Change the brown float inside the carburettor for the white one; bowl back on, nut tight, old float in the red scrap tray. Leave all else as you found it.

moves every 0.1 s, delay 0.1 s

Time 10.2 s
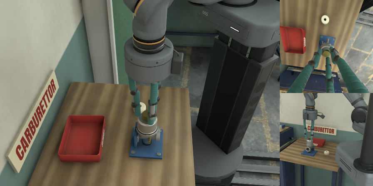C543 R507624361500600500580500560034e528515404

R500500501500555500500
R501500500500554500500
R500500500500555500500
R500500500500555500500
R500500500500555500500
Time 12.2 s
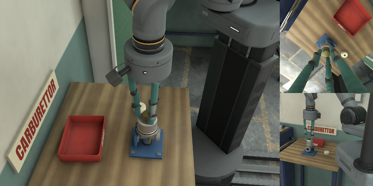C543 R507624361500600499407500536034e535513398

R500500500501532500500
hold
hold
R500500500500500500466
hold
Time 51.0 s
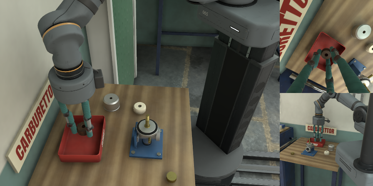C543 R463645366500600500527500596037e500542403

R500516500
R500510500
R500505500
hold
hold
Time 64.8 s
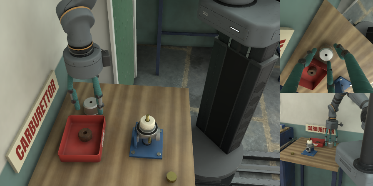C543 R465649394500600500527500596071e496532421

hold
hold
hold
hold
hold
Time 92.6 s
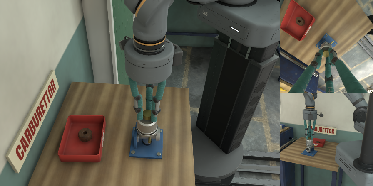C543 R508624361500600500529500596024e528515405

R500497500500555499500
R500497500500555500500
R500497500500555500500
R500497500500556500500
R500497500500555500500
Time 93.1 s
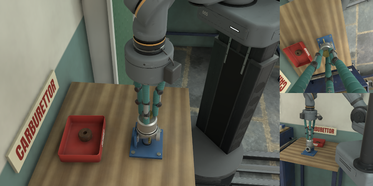C543 R508624361500600500599500513025e529514403

R500497500500555500500
R500497500500555500500
R500497500500555500500
R500497500500555500500
R500497500500555500500
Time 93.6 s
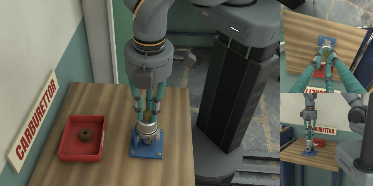C543 R508624361500600500569500428025e529514402

R500497500500555500500
R500497500500555500500
R500497500500555500500
R500497500500555500500
R500497500500555500500e501499501
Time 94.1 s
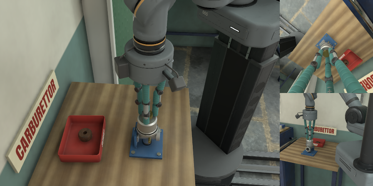C543 R508624361500600500462500408025e532513400

R500497500500555500500
R500497500500556499500
R500497500500555500500
R500497500500554500500
R500497500500555500500
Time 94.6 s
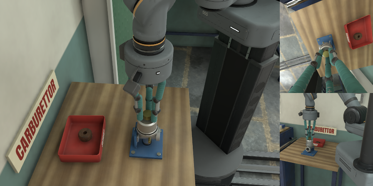C543 R508624361500600500401500487025e533513399

R500497500500551500500
R500497500500532500500
R500497500500512500500
hold
hold
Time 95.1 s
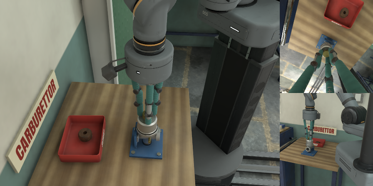C543 R508624361500600500411500545025e534513398

R500499500500499500510
R500500500500496500509
R500500500500477500500
R500501501500456500500
R500501501500446500500
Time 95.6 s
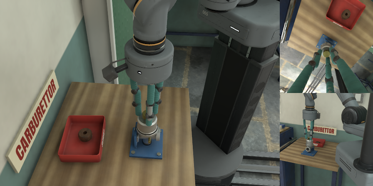C543 R507624361500600500403500523034e533513398

R501500501500444500500
R501500500500445500500
R500500500500445500500
R500500500500445500500
R500500501500445500500
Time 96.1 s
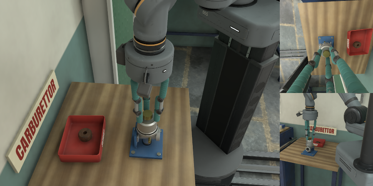C543 R507624361500600500432500427034e531513400

R500500501500445500500
R500500500500445500500
R500500500500445500500
R500500500500445500500
R500500500500445500500
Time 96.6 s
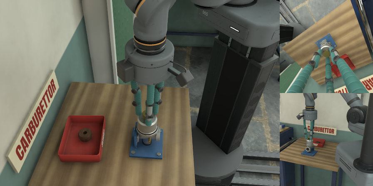C543 R508624361499600500529500404034e530513402

R500500500500445500500
R500500500500445500500
R500500500500445500500
R500500500500445500500
R500500500500444500500
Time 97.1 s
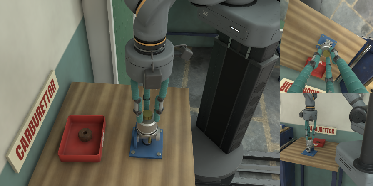C543 R508624361500600500597500477034e529514403

R500500500500445500500
R500500500500445500500
R500500500500445500500
R500500500500445500500
R500500500500445500500
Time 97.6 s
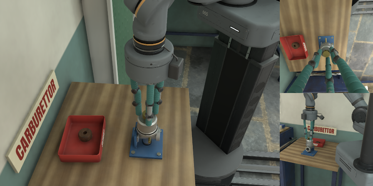C543 R508624361500600500576500565034e528515404

R500500500500445501500
R500500500500444501500
R500500500500444500500
R499500500500445500500
R500500500500449500500
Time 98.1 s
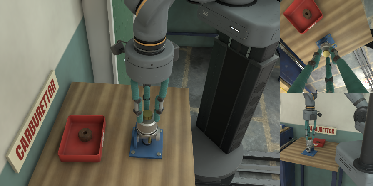C543 R508624361500600500470500595034e527516405

R500500500500469500500
R501500500500489500500
hold
R500500500500500500466
hold
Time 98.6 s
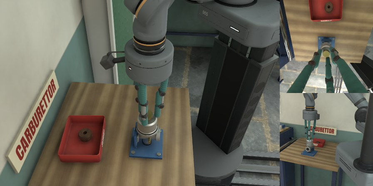C543 R508624361500600500436500577034e527517406

hold
hold
R500501500
hold
hold
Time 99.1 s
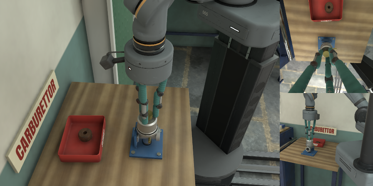C543 R508624361500600500436500577025e527517405

hold
R500500500500504500500
R500500500500524500500
R500499500500544500500
R500498500500553500500
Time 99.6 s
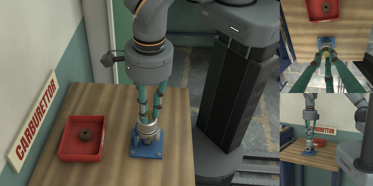C543 R508624361500600500449500586024e527517405

R500498500500555500500
R500497500500555500500
R500497500500555500500
R500497500500556499500
R500497500500555499500
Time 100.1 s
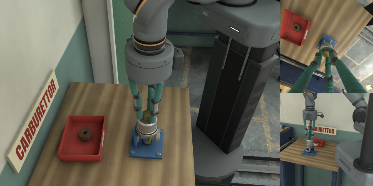C543 R508624361500600500556500583024e528515404

R500497500500556500500
R500497500500556500500
R500497500500555500500
R500497500500555500500
R500497500500555500500
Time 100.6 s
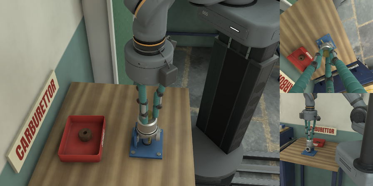C543 R508624361500600500600500493024e529514403

R500497500500555500500
R500497500500555500500
R500497500500555500500
R500497500500555500500
R500497500500555500500
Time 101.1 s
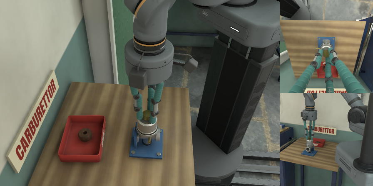C543 R508624361500600500553500415024e530514401

R500497500500555500500
R500497500500555500500
R500497500500555500500
R500497500500555500500
R500497500500555500500
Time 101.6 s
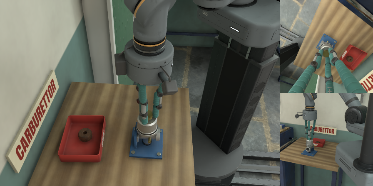C543 R508624361500600500453500412024e531513400

R500497500500555500500e501499501
R500497500500555500500
R500497500499555500500
R500498500500555500500
R500498500500552500500
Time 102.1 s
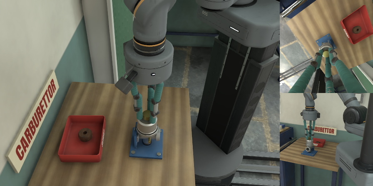C543 R508624361500600500400500507024e533513398

R500497500500532500500
R500497500500511500500
hold
hold
R500499500500500500510
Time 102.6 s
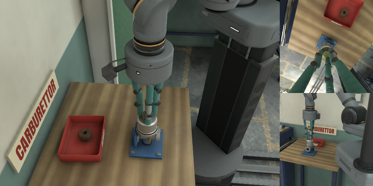C543 R508624361500600500411500545024e534513398

R500500500500496500509
R500500500500476500500
R500501501500456500500
R501501501500446500500
R501500501500445500500
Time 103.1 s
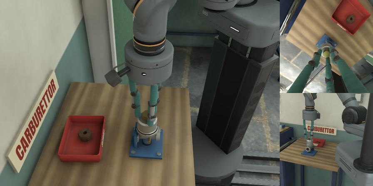C543 R507624361500600500401500512034e533513398

R500500501500446500500
R500500500500445500500
R500500500500445500500
R500500500500445500500
R500500500500445500500
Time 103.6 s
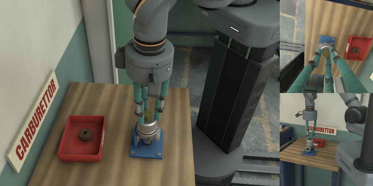C543 R508624361499600500440500420034e531513400

R500500500500445500500
R500500500500445499500
R500500500500444499500
R500500500500444500500
R500500500500445500500
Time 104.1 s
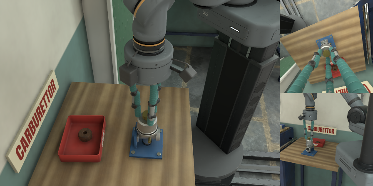C543 R507624361500600500539500408034e529514401

R501500500500445500500
R500500500500445500500
R499500500500445500500
R500500500500449500500
R500500500500468500500
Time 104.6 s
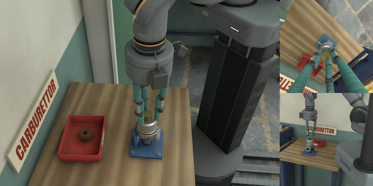C543 R507624361500600500600500497034e528515403

R500500500
R500500500500498500500
R500500500500500500466
hold
R500501501
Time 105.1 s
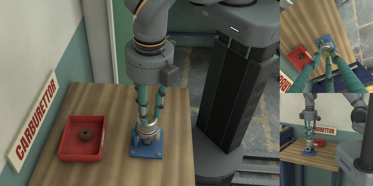C543 R508624361500600500599500517032e528515403

hold
R500501500
hold
hold
hold
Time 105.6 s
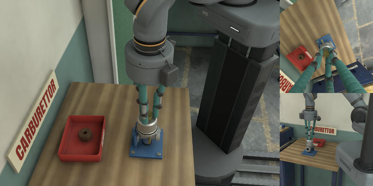C543 R508624361500600500599500516024e528515403

R500501500500504500500
R500500500500523499500
R500499500500544499500
R500498500500553500500
R500498500500555500500
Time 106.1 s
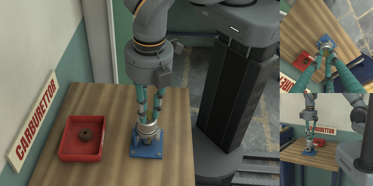C543 R508624361500600500598500482024e528515403

R500498500500556500500
R500497500500555500500
R500497500500555500500
R500497500500555499500
R500497500500555499500
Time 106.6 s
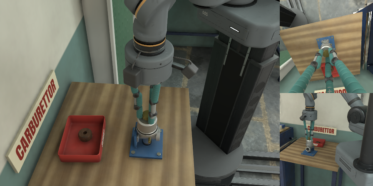C543 R508624361500600500524500403024e530514401

R500497500500556500500
R500497500500555500500
R500498500500557500500
R500498500500558500500
R500498501500558500500
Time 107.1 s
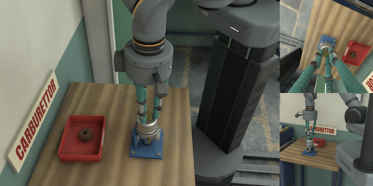C543 R508624361501600500437500422025e531513400

R500499500501555501500
R500499500501558500500
R500499500500560499500
R500499500500553500500
R500499500500534500500
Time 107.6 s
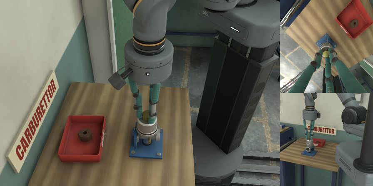C543 R508624361500600500403500524025e534513398

R500499500500514500500
R500500500500503500500
hold
hold
R500499500500500500512
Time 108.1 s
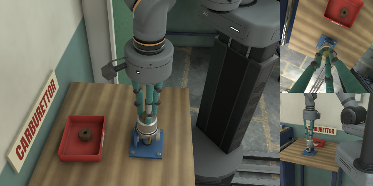C543 R508624361500600500411500545024e534513398

hold
hold
hold
R500499500
R500492500
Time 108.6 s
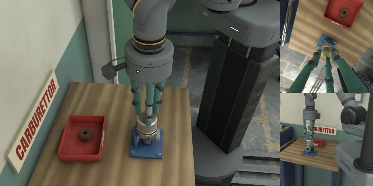C543 R508624361500600500411500545036e534513398

R500482500499500501540e503492511
R500474501496498503540
R500472502492495506540
R501474501489494508540
R502477501488495510540
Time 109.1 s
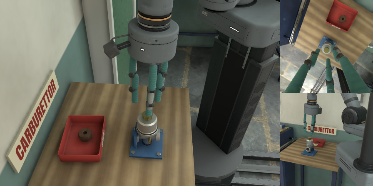C543 R508611361492599489408497540058e541504409

R502479502488495511540
R503480503488495510540
R503479506489495510540e528489531
R504478508490495510540e531492530
R506480508493496508534e527495525
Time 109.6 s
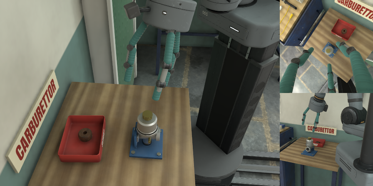C543 R509600363476591468407487533098e553498423

R506485508497498504500e519498517
R502493505500499501500
R500498501
hold
hold
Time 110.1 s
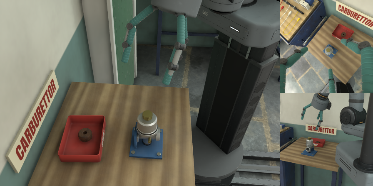C543 R511595366472588463406483531127e562497431

hold
hold
hold
hold
hold
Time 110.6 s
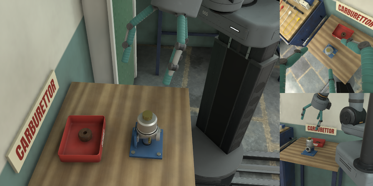C543 R511595366472588463406483531127e562497431

hold
hold
hold
hold
hold
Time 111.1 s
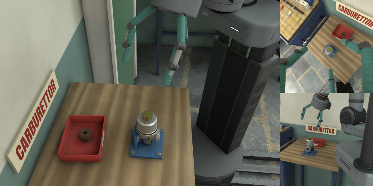C543 R511595366472588463406483531127e562497431

done
